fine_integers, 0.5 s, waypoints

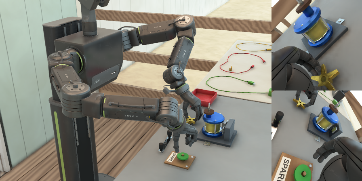R 603 -186 64, 0 0 -100, 24 97 0, 48, tips 12 9 104, 19 69 106, 6 70 105, -8 34 55, -18 32 50. L 510 83 23, 1 -3 -100, -100 -2 -1, 25, tips 12 -20 104, 20 -58 105, 6 -57 105, -8 -36 47, -18 -35 43. Base. Camera 1043 -1106 720, -52 76 -40, 83 55 -3
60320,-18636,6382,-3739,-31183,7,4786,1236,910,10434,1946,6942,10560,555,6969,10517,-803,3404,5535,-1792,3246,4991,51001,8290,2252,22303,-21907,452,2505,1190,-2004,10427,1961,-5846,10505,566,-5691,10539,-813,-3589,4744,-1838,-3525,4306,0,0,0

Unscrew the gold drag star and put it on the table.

60295,-18621,6406,-3741,-31179,4,4801,1242,902,10435,1943,6962,10560,552,6976,10513,-805,3400,5521,-1756,3254,4950,51026,8298,1862,22301,-21907,459,3167,1172,-1695,10458,1958,-6130,10485,593,-6113,10574,-824,-3521,4717,-1792,-3452,4305,-11,-4,-4
